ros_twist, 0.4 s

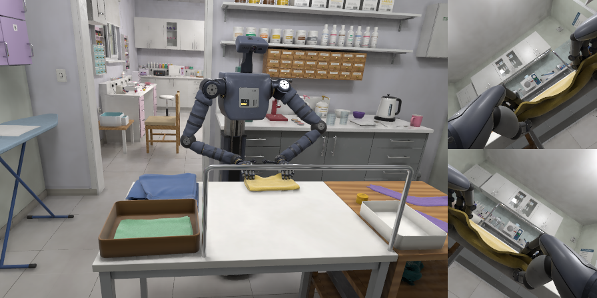R 404 -71 12, 83 -1 -56, 56 -3 83, 20, tips 15 27 125, 21 61 126, 4 62 125, -13 61 122, -28 63 109. L 436 102 11, 78 -28 -56, -53 17 -83, 18, tips 16 -28 125, 21 -61 126, 4 -62 125, -12 -62 122, -28 -61 109. Base. Camera 1665 -623 614, -91 28 -31, 28 96 4

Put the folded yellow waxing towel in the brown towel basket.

right_twist: {linear: {x: -0.001, y: 0.000, z: 0.005}, angular: {x: 0.01, y: 0.05, z: 0.00}}
right_gripper: {position: 0.000}
right_thumb: {thumb_x: 0.000, thumb_y: 0.015, thumb_z: 0.000}
right_index: {index_x: 0.000, index_y: -0.015, index_z: 0.000}
right_middle: {middle_x: 0.000, middle_y: -0.015, middle_z: 0.000}
right_ring: {ring_x: 0.000, ring_y: -0.018, ring_z: 0.000}
right_little: {little_x: 0.001, little_y: -0.018, little_z: 0.000}
left_twist: {linear: {x: -0.002, y: 0.000, z: 0.006}, angular: {x: 0.00, y: 0.04, z: 0.00}}
left_gripper: {position: 0.000}
left_thumb: {thumb_x: -0.001, thumb_y: -0.018, thumb_z: -0.002}
left_index: {index_x: 0.000, index_y: 0.020, index_z: -0.001}
left_middle: {middle_x: 0.000, middle_y: 0.016, middle_z: -0.001}
left_ring: {ring_x: 0.000, ring_y: 0.016, ring_z: 0.000}
left_little: {little_x: 0.002, little_y: 0.016, little_z: 0.000}
cmd_vel: {linear: {x: 0.000, y: 0.000}, angular: {z: 0.000}}
